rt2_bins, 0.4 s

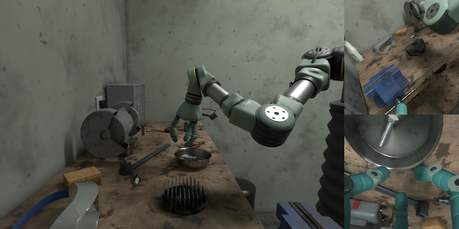R 390 -539 986, 7 -23 -97, 94 34 -1, 36, tips 0 -26 147, 23 13 147, -22 13 146. L 408 50 1155, 32 -94 -12, -94 -33 12, 142, tips 0 82 147, 71 -41 147, -71 -41 147. Camera 909 -22 1209, -66 -73 -17, -75 67 1

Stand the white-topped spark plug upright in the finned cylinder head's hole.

0 172 128 144 119 160 171 190 128 128 128 128 128 128 128 128 128 128 128 128 128 128 128 0 128 128 128 128 128 128 128 128 128
